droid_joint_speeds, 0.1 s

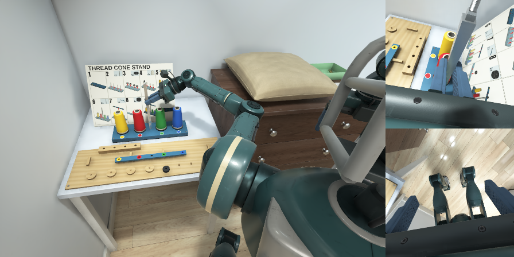R joints 123 19 -87 100 -57 98 -97, 352 -21 1063, 0 0 -100, 0 -100 0, 110. L joints 82 -1 83 81 47 59 63, 311 677 946, -57 67 -47, 76 65 0, 11. Torso joints 282. Base. Camera -216 168 1417, 66 35 -66, 50 -87 4

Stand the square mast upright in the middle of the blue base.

[0.00, -0.01, 0.00, -0.02, 0.01, 0.01, -0.01, 0.00, 0.10, 0.00, 0.12, -0.02, -0.16, -0.06, 0.08, 1.00, -0.005, 0.000, 0.000, 0.00]
